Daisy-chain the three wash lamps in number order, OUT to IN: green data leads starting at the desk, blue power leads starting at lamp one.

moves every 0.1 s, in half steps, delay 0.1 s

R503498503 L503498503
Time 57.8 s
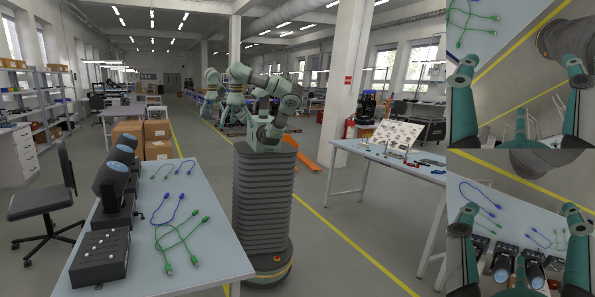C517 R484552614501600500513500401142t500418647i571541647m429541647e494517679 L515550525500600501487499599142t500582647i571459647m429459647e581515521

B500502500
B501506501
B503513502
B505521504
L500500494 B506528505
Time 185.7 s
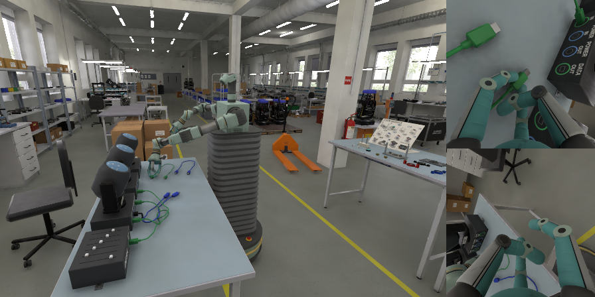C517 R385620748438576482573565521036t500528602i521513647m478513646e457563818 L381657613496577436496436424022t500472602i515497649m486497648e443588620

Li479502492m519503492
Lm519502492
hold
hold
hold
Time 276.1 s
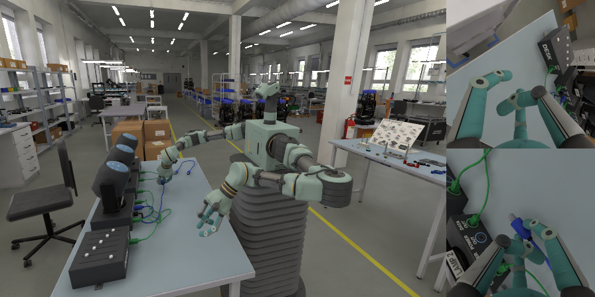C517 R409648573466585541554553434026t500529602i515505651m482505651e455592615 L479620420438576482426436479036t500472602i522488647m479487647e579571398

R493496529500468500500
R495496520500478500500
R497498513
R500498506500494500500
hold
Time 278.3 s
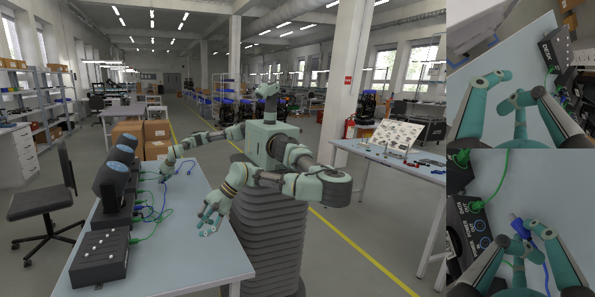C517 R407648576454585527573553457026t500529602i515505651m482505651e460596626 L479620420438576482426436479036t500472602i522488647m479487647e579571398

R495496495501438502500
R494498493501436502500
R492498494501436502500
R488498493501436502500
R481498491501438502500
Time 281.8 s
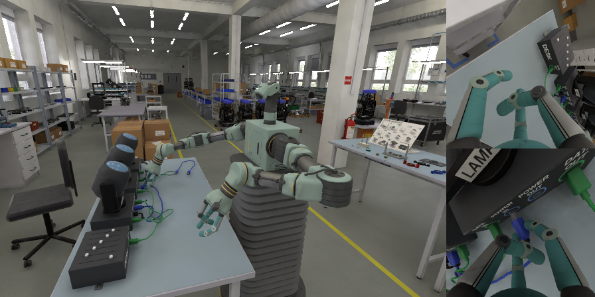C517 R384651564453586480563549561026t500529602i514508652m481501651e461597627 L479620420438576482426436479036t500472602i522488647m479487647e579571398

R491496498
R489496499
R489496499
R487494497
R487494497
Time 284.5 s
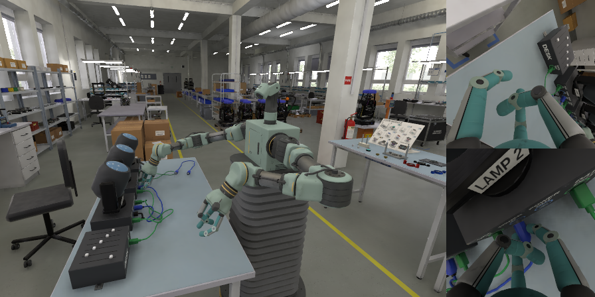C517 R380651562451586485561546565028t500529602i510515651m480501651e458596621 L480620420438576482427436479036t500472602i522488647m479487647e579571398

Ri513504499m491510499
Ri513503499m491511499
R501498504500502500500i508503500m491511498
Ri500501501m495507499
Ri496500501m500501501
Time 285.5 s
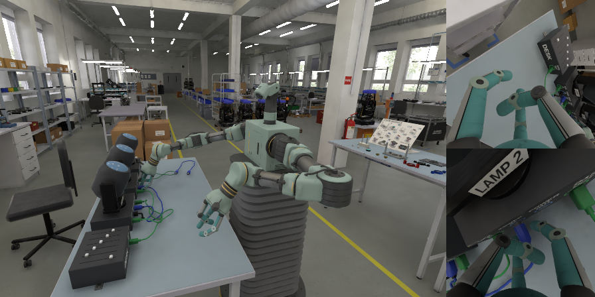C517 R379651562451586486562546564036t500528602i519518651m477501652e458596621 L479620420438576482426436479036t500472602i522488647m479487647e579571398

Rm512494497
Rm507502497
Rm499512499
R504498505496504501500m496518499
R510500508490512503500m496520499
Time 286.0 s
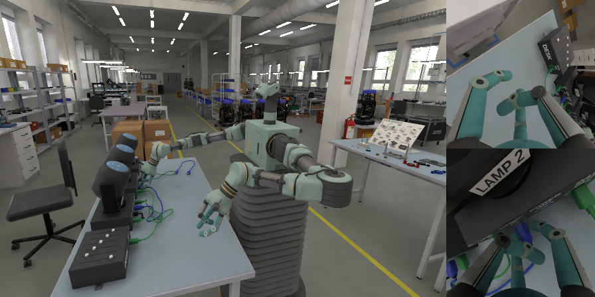C517 R379650562451586486562546564034t500529602i518518651m479504650e458596621 L479620420438577482426436479036t500472602i522488647m479487647e579571398

R517502510483520505500m493519499
R519504509479524506500m492514501
R519504509479526506500m493503503
R519504507479528506500m498490503
R519504503479528506500i503498498m504490499
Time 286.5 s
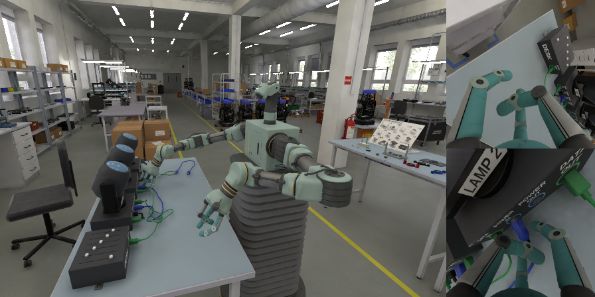C517 R382651563445582483570556545043t500529602i518518651m469515652e461599626 L479620420438576482427436479036t500472602i522488647m479487647e579571398

R520504505477528506500i505497497m506494497
R520504505477526506500i506497497m505500496
R520504505477526506500i504499498m502502497
R518502505483522505500i503500498m501502498
R511500503488514503500
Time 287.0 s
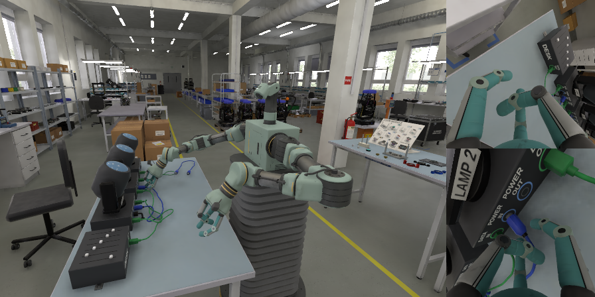C517 R386653564438577482573564523040t500528602i523515647m475513647e464604630 L479620420438576482426436479036t500472602i522488647m479487647e579571398

Ri501500499
hold
R502498501
hold
Ri492494500m509495500
Ri485491498m516491497
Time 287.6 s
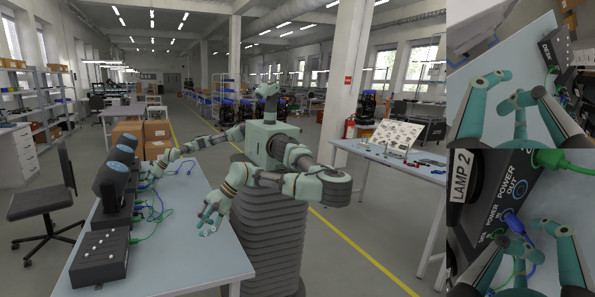C517 R386653564438576482573565521036t500528602i521512647m479512647e465604631 L479620420438576482426436479036t500472602i522488647m479487647e579571398

Ri485491498m516491497
Ri483490495m517490494
Ri488493496m517491493
Ri484491492m518490492
Ri482491491m517492492
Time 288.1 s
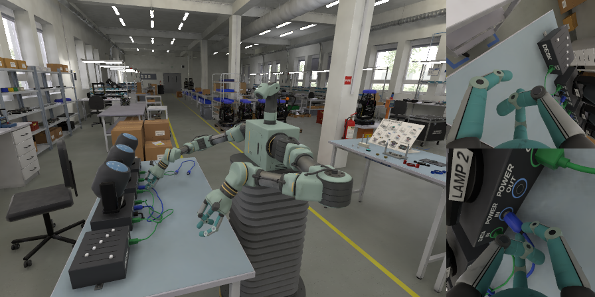C517 R387653564438576482573564521018t500529602i511504646m489504646e465604631 L480620420438576482427436479036t500472602i522488647m479487647e579571398

Ri481492490
Ri481494491m517495492
Ri482494491
Rm518496491
hold
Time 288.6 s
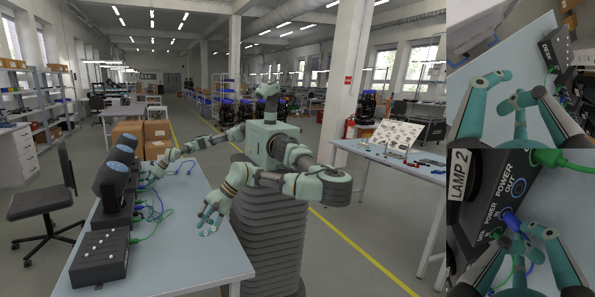C517 R387653564438577482574564521017t500529602i509503646m488503647e465604631 L479620420438576482427436479036t500472602i522488647m479487647e579571398

hold
R492492502
R488490501
R484488500
R481490499
R481490499 L501498502
R479490498
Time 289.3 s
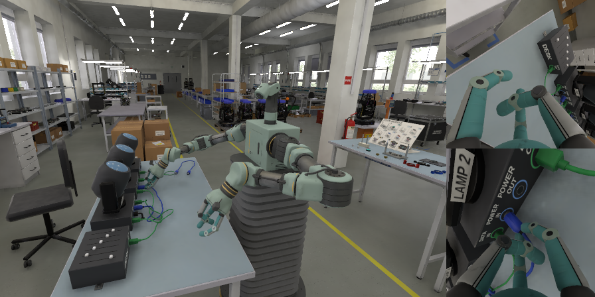C517 R386652564439577482574564521019t500528602i508505647m487506648e465604630 L480620420438576482427435479036t500472602i522488647m479487647e578571398

R477490498
R474490497
R474488497
R472488495
R472488495
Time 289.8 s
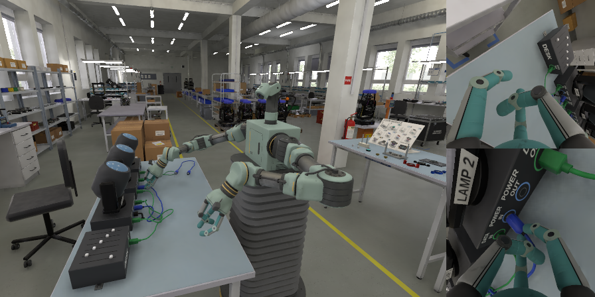C517 R385651564439577482574563522022t500529602i508509647m487510648e464603629 L480620420438576482427435479036t500472602i522488647m479487647e578571398

R470488496
R472490495499502504500
hold
hold
hold
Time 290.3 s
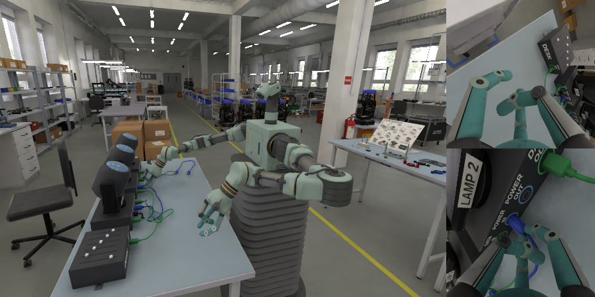C517 R383651564439578483575563522025t500529602i509511648m488513648e463603628 L480620420438576482427435479036t500472602i522488647m479487647e578571398

Ri498497498m502498498
R480492495i511506498m487508499
Ri511506498m488506498
Ri513504498m487503498
Ri516505499m492502500
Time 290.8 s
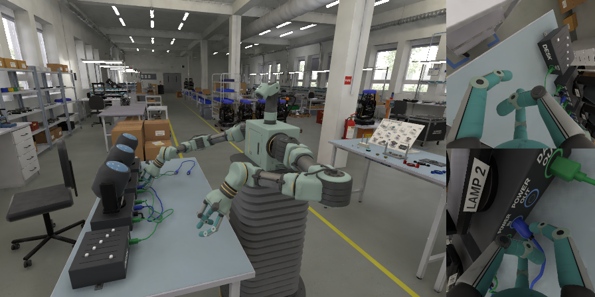C517 R380650562438577482574564521042t500528602i521518646m475519646e462603626 L479620420438577482426436479036t500472602i522488647m479487647e578571398

Ri510502501m499499501
Ri502498501m502497501
Ri496496501m503495500
Ri495495500
Rm500497499
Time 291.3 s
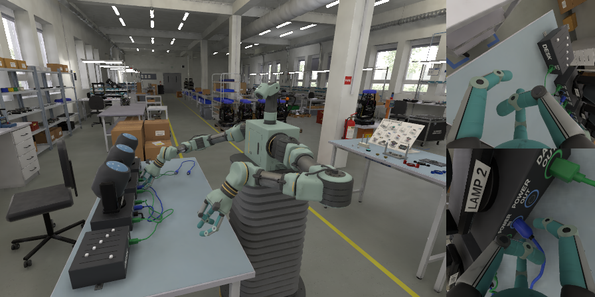C517 R380650563438576482573565521042t500529602i525516647m476516647e463603627 L480620420438576482427435479036t500472602i522488647m479487647e579571398

hold
Ri500499500
hold
hold
R518478505
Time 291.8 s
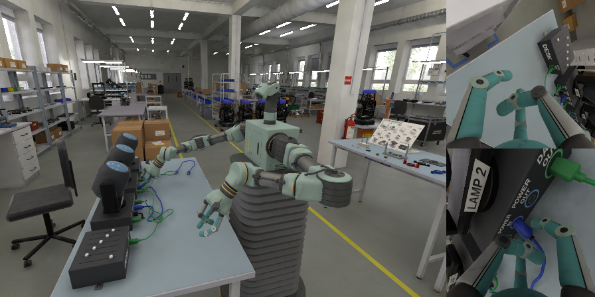C517 R380650563438576482573565521041t500529602i524515647m476514646e463603627 L480620420438576482426436479036t500472602i522488647m479487647e579571398

R534458511
R559426519
R575406525
R577404524
R565420519
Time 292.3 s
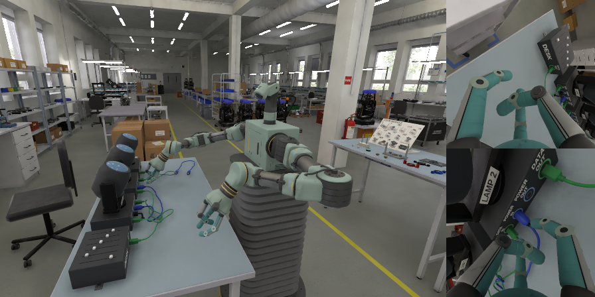C517 R392635566438576482573565521041t500529602i524514647m476514646e465597636 L480620420438576482427436479036t500472602i522488647m479487647e579571398

R543450513
R521474507
hold
hold
hold
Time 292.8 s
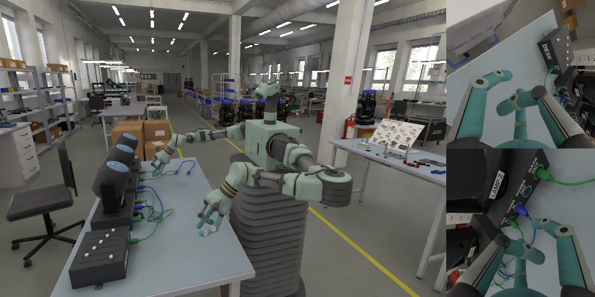C517 R396631567438576482573565521041t500528602i524514647m476514646e466593639 L479620420438577482426436479036t500472602i522488647m479487647e579571398

hold
B500498500
B500491500
B500480500
B500469500
B500459500
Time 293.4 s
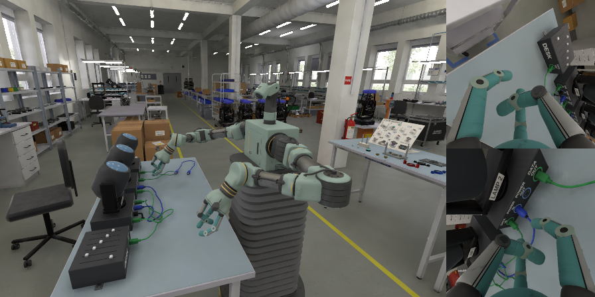C517 R395630571438576483573565521041t500529602i524514647m476514646e464593647 L478621423438577483427436478036t500472602i522488647m479487647e576571405

B500451500
B501444500
B501438500
B500434500
B500431500
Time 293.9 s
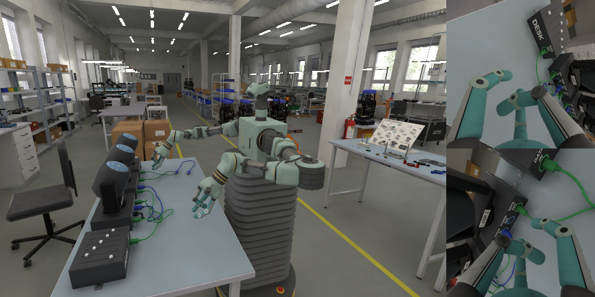C517 R385631602438576482573565521041t500529602i524514647m476514646e455593675 L469620455438577482426436479036t500472602i522488647m479487647e568571433

B500431500
B501432500
B501435499
B501439499
B500445500
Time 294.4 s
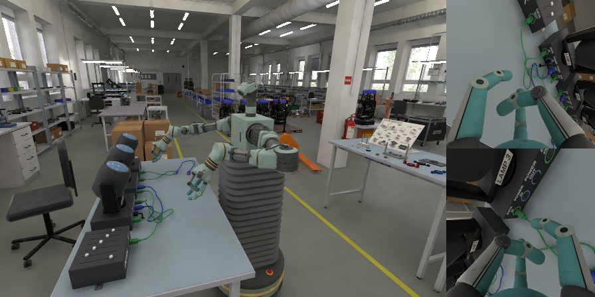C517 R376631634438576482573565521041t500528602i524514647m476514646e446593708 L460620486438576482426436479036t500472602i522488647m479487647e558571467

B500453500
B500462500
B500472500
B500482500
hold
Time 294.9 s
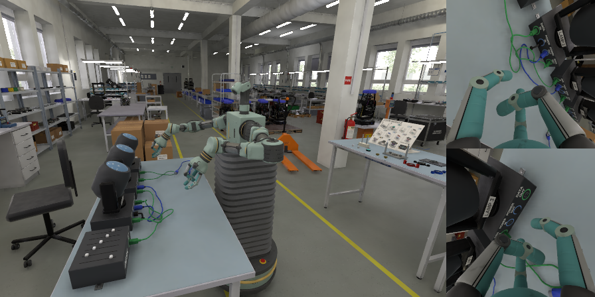C517 R371631654438576482573565521041t500529602i524514647m476514646e440593725 L454620506438576482426436479036t500472602i522488647m479487647e554571484

hold
hold
hold
hold
hold
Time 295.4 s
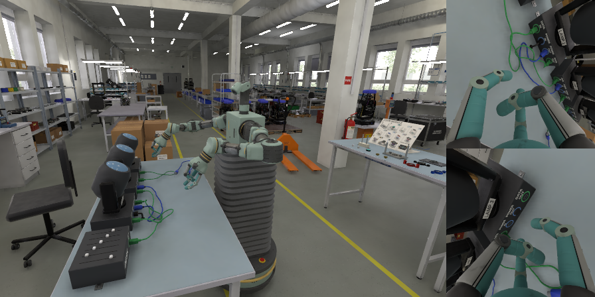C517 R371631653438576483573565521041t500529602i524514647m476514646e441593726 L454620506438576483426436479036t500472602i522488647m479487647e553571484

hold
hold
hold
hold
R520502499500490500500
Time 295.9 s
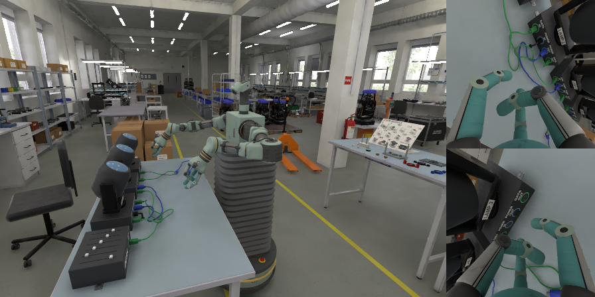C517 R370631654438576482573565521041t500529602i524514647m476514646e440593726 L454620506438576482426436479036t500472602i522488647m479487647e553571484

R543508497500478500500
R578518491500458500500
R608524487500440500500
R628530483500428500500
R636530481500424500500
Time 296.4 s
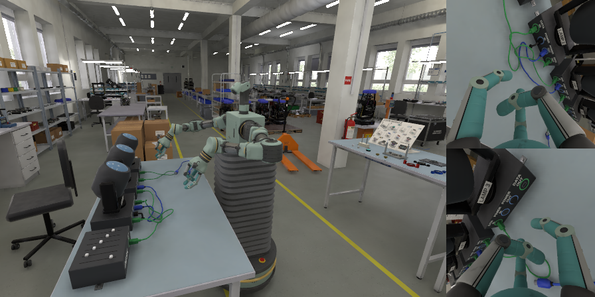C517 R383634652444576469567564538041t500528602i524514647m476514646e447594735 L454620506438576482426436479036t500472602i522488647m479487647e553571484

R639532478500422500500
R639532478499422498500
R631532478499424498500
R619528482500430500500
R593520485498446501500
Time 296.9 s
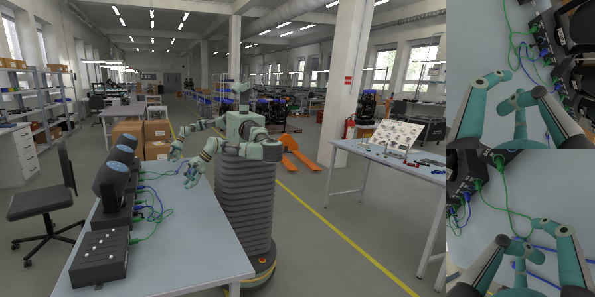C517 R410641647468577445539564566041t500529602i524514647m476514646e456594745 L454620506438576482426436479036t500472602i522488647m479487647e553571484

R568514490498462501500
R540506495499478498500
hold
R506498500500496500500
hold
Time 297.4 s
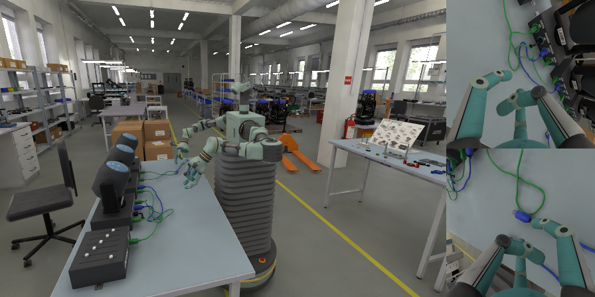C517 R422644645481577439523564573041t500529602i524514647m476514646e458594746 L454620506438576482426436479036t500472602i522488647m479487647e553571484

hold
R502498501
hold
R501504496
R497512488
